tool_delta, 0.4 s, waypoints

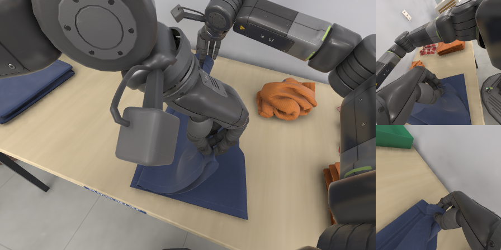R 72 335 553, 0 100 0, -4 0 100, 0, tips 17 46 121, 24 59 126, 5 56 124, -12 52 122, -27 54 109. L 51 246 156, 0 100 0, -98 0 -22, 0, tips 17 -45 122, 21 -59 126, 4 -53 124, -12 -49 122, -28 -51 109. Base. Head -26 41. Camera 446, 6 77 63, 100 -8 0

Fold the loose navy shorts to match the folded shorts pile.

R479500521499500503500t501520490i497481492m500494497r500500500l500501500 L520462542500500505500t502477488i499520492m500506497r500500500l500500500 B500500500
